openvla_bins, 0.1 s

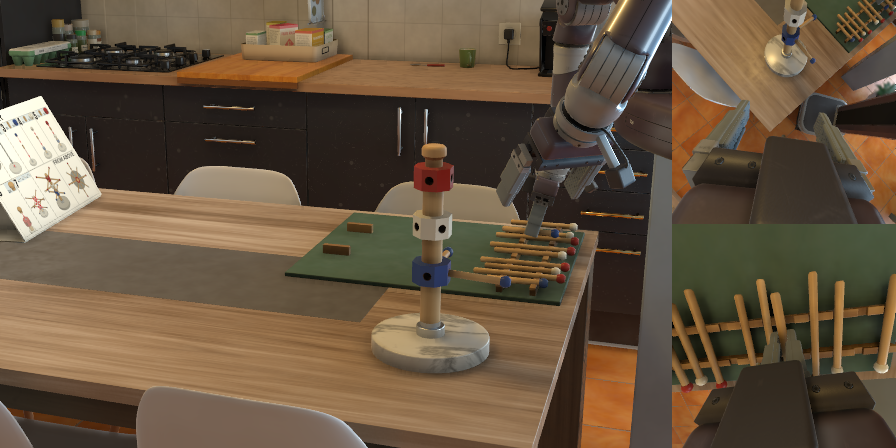R 423 11 2194, -23 92 33, 26 -27 93, 11. L 271 -46 1356, -22 59 78, 94 -10 34, 94. Base. Camera 1445, -1 -96 -29

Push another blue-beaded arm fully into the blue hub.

114 127 117 128 105 135 0 128 128 128 128 128 128 255 128 128 128
